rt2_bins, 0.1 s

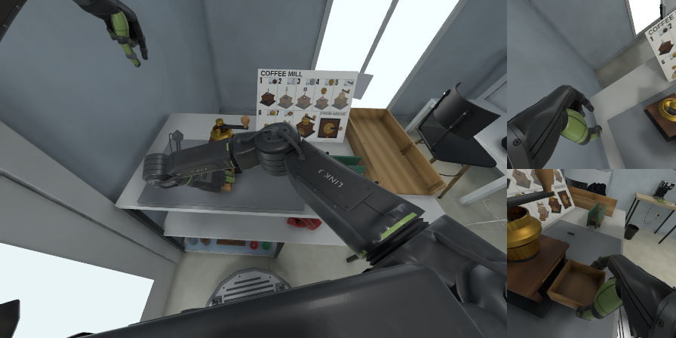R 464 48 65, 41 -9 -91, -22 -97 0, 82, tips 15 0 124, 24 97 125, 6 97 125, -10 42 56, -22 42 51. L 652 193 395, -1 0 -100, -98 18 1, 19, tips 15 -23 124, 15 -71 125, 6 -44 74, -10 -40 66, -21 -39 60. Base. Camera 98 -11 560, 61 -11 -78, -18 -98 0

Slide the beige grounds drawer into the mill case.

0 129 127 128 128 128 131 76 128 128 128 128 128 128 128 128 128 128 128 128 128 128 128 128 128 128 128 128 128 206 128 128 128 128 128 128 128 128 128 128 128 128 128 128 128 128 128 128
